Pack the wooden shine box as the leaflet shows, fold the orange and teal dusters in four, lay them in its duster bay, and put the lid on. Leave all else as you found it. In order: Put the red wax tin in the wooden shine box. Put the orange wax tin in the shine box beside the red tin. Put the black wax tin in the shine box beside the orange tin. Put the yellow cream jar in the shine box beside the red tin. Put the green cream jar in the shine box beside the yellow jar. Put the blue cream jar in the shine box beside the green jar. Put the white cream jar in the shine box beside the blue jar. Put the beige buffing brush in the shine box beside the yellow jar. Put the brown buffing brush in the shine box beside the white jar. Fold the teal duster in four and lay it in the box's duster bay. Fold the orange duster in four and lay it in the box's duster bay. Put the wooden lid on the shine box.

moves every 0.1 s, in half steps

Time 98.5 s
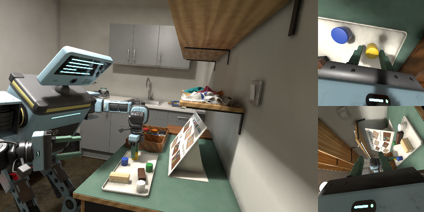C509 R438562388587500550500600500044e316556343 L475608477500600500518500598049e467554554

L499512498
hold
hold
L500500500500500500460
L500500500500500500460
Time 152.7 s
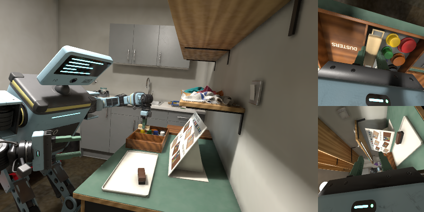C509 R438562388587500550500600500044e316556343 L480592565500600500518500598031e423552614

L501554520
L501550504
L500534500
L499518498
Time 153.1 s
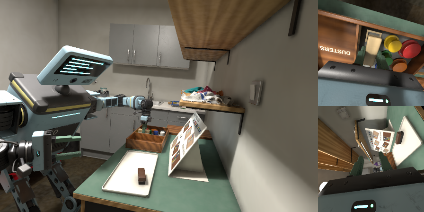C509 R438562388587500550500600500044e316556343 L481602567499600500518500598031e421552615

hold
hold
L500498500
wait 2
L500504500
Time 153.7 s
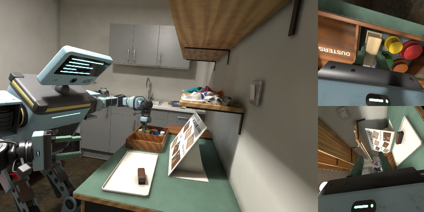C509 R438562388587500550500600500044e316556343 L481602567500600500518500598031e421552616

L501508502
L501514502
L500516500
L500514500
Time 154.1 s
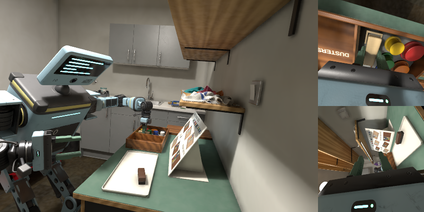C509 R438562388587500550500600500044e316556343 L481605567500600500518500598031e421553616

L500510500
hold
L500504500500500500500
hold
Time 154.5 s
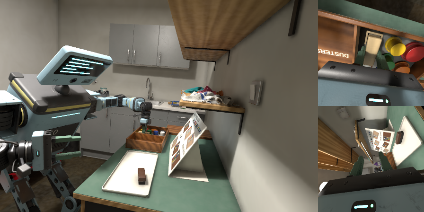C509 R438562388587500550500600500044e316556343 L481606567501600500518500598031e420553616

hold
L500504500498500501510
L500504500498500501507
hold
hold
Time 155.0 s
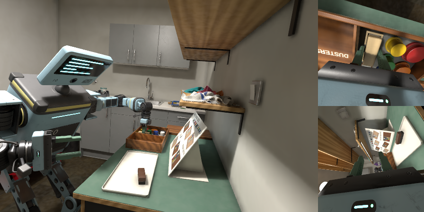C509 R438562388587500550500600500044e316556343 L481606567500600499518501598038e420553616

hold
hold
L500480500
L502458499502498499500
L502434493502496499500
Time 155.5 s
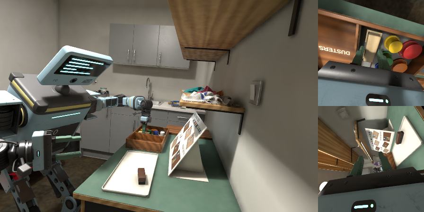C509 R438562388587500550500600500044e316556343 L481600567501600500517500599038e420552616

L501424486501496502500
L503440472501490502500
L504466455500482500500
L505486444500474500500
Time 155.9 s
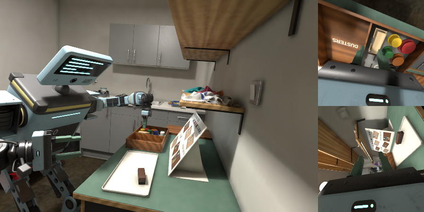C509 R438562388587500550500600500044e316556343 L482589560500600500507500600038e426552613

L506498435500468500503
L507502424500466500500
L508502416500464500500
L508500413500464500500e557496456
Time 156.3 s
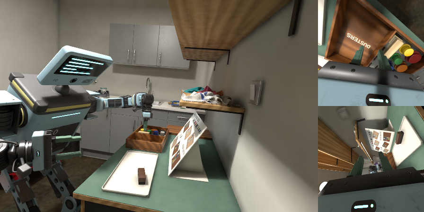C509 R438562388587500549500600500044e316556343 L483589543500600500481500598041e437553605

L507500414500464500500
L507500414500466500500
L507502414500466500503
L508500413500464500500
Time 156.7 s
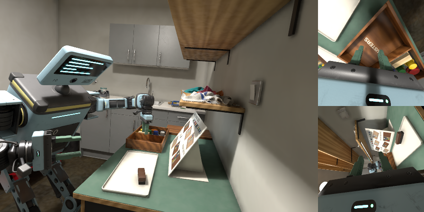C509 R438562388587500549500600500044e316556343 L484589524500600500456500590044e449552593

L508500413499464498500
L508500413499466498500
L508500413500466500500
L505500412500464500500e537490425
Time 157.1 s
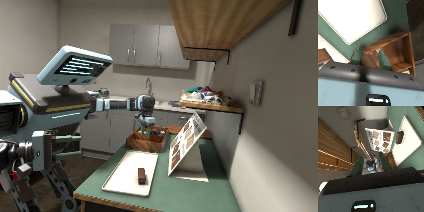C509 R438562388587500549500600500044e316556343 L486589505499600500434499575044e459552578

L505500412499464498500
L508500413499466498500
L510502414500466500503
L508500413500464500500
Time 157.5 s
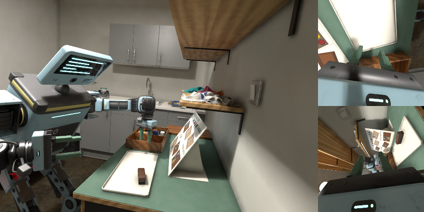C509 R438562388587500550500600500044e316556343 L487589487499600500417499555047e465551561

L507500414499464498500
L507500414500466497500
L508500413500466497500
L508500413500466500500
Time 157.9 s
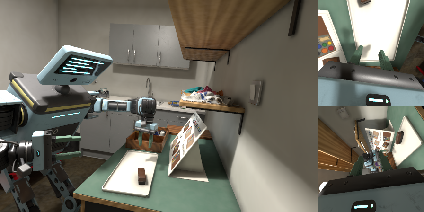C509 R438562388587500549500600500044e316556343 L489589468500600500405500532047e468550543

L508500413500466500503
L507500414499466498500
L507500414499464498500
L508500418499464498500
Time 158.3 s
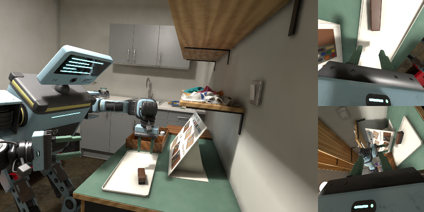C509 R438562388587500549500600500044e316556343 L490589449499600500400499506050e466549523

L507500424499466498500
L504502439500470497500
L503508451500478497500
L503520453499488498500
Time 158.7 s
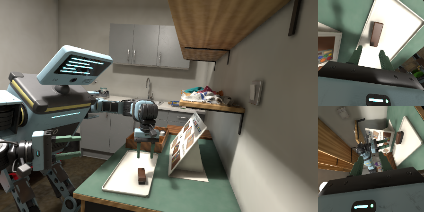C509 R438562388587500550500600500044e316556343 L491591436500600500401500486050e461548508

L500532450
L498536460
L497530474500500500500
L498516491
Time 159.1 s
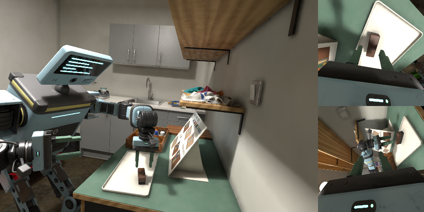C509 R438562388587500550500600500044e316556343 L491597429499600500401499485050e456550498

hold
hold
hold
hold
L500512500
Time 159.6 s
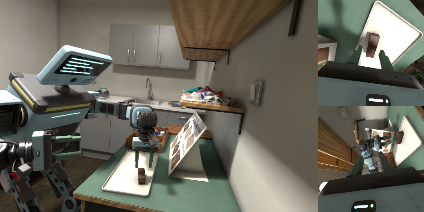C509 R438562388587500550500600500044e316556343 L491597429500600500401500485050e456551498

L497528503500500500495
L494544505
L494552505500498500497
L493544504
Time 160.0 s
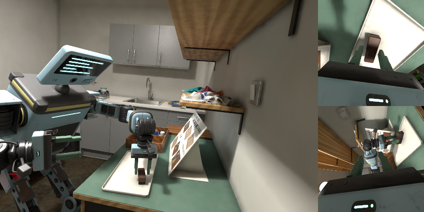C509 R438562388587500550500600500044e316556343 L489607430500600500401500484044e457555500

L495528504
L498512501
hold
hold
hold
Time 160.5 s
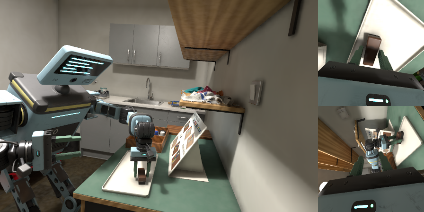C509 R438562388587500550500600500044e316556343 L489609430500600500401500484044e458557501

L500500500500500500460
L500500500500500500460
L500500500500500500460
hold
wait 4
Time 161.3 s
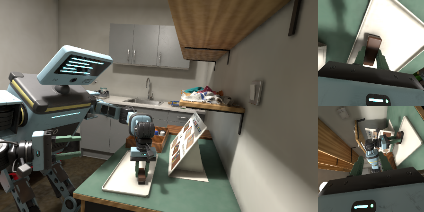C509 R438562388587500550500600500044e316556343 L489609430500600500401500484031e458557501

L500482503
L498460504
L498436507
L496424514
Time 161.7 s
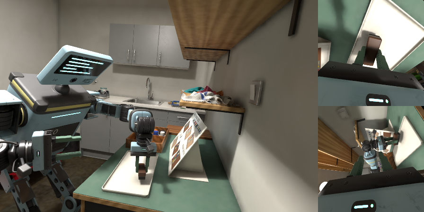C509 R438562388587500550500600500044e316556343 L489602431500600500401500484032e459553502

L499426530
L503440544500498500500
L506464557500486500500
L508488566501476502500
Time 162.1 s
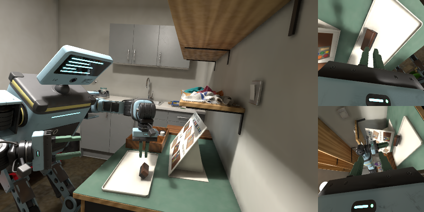C509 R438562388587500550500600500044e316556343 L489589440501600499402501480007e463548512

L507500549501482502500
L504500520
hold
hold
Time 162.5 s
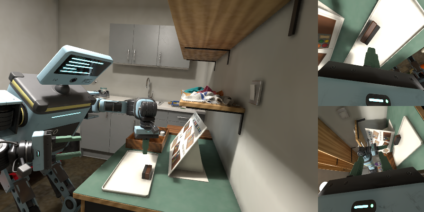C509 R438562388587500550500600500044e316556343 L490589446500600500404500472000e465548518

L506504498500506500511
L512508495500514500532
L518512493500524500500
L522514489500530500534
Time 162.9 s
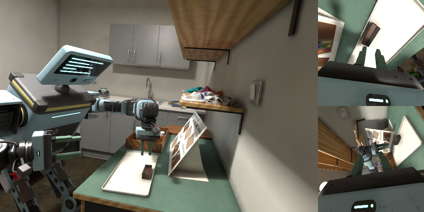C509 R438562388587500550500600500044e316556343 L492590445500600500402500482032e464549516

L522516489500532500500
L519518492500532500512
L516522494500524500500
L512524495500514500500
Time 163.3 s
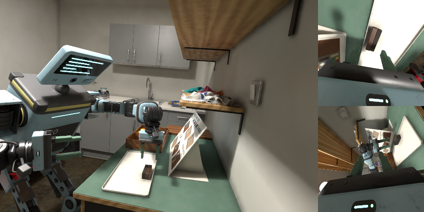C509 R438562388587500550500600500044e316556343 L496594443500600500400500504058e463550512

L509526495500508500500
L506524498
L502520499500502500500
L500514500
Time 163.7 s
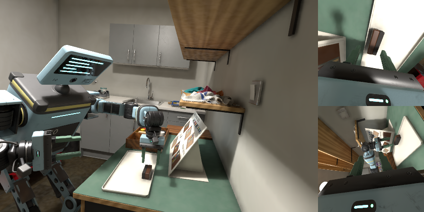C509 R438562388587500550500600500044e316556343 L498599443500600500400500508058e462552511

hold
hold
hold
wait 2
L496506495500502500497
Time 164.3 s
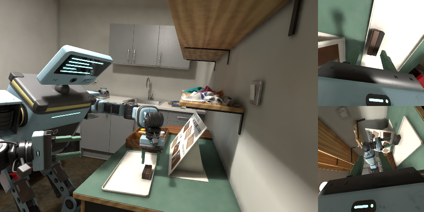C509 R438562388587500550500600500044e316556343 L498600443500600500400500508058e462553511

L491512492500504500493
L487520487
L486526486500504500500
L491530492
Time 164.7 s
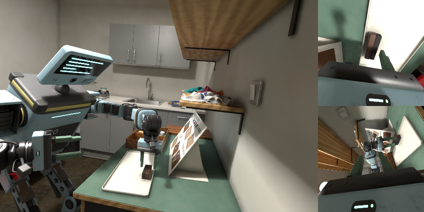C509 R438562388587500550500600500044e316556343 L495604440500600500401500511051e462555510

L496530498
L500522500
L500514500
L500508500
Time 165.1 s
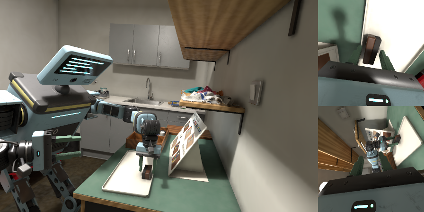C509 R438562388587500550500600500044e316556343 L495609440500600500401500511051e462557510

hold
hold
hold
L500500500500500500460
L500500500500500500460
